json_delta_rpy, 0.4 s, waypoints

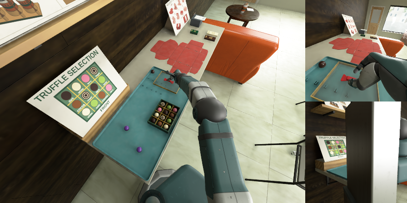R 467 696 73, -20 52 -83, 93 36 0, 12, tips 15 28 124, 15 66 125, 7 43 74. Base. Head 55 58. Camera -18 230 797, 30 43 -85, 82 -57 0

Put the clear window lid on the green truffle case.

{"arm": {"position": {"x": -0.2, "y": -0.8, "z": 0.7}, "rotation": {"roll": 0.1, "pitch": 0.0, "yaw": 0.1}, "thumb": {"thumb_x": 0.2, "thumb_y": 0.0, "thumb_z": 0.0}, "index": {"index_x": -0.2, "index_y": 0.3, "index_z": 0.0}, "middle": {"middle_x": 0.0, "middle_y": -0.6, "middle_z": -0.5}}, "base": {"forward": 30.0, "left": 0.4, "turn_left": 1.5}, "head": {"pan": -0.1, "tilt": 0.0}}
